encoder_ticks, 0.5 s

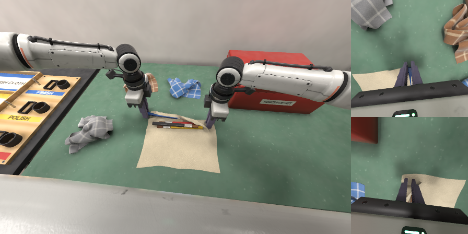R joints 85 31 -95 101 84 -83 -19, 445 -108 814, 1 0 -100, -100 1 -1, 14. L joints 99 38 -111 100 94 -73 -29, 465 175 822, 0 0 -100, 100 2 0, 12. Torso joints 310. Base. Head 6 54. Camera 142 7 1269, 58 6 -81, 10 -99 0
3013,2398,970,3194,3003,1099,1834,14,3170,2477,784,3184,3122,1216,1721,12,310,0,0,2048,2114,2667

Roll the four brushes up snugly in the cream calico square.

3010,2397,968,3192,3001,1101,1834,14,3173,2496,783,3189,3119,1210,1688,10,310,0,0,2048,2114,2667
